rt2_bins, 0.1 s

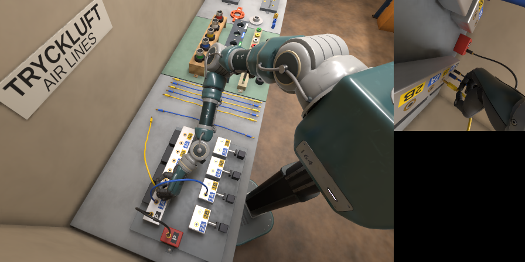R 449 -162 113, 91 -26 -33, 21 96 -17, 0, tips 18 40 107, 19 56 107, 7 43 70, -10 41 62, -21 40 56. Base. Camera 366 25 821, -18 -45 -88, -94 35 2

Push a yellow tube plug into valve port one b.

0 127 129 127 131 127 128 255 128 128 128 128 128 128 128 128 128 128 128 128 128 128 128 128 128 128
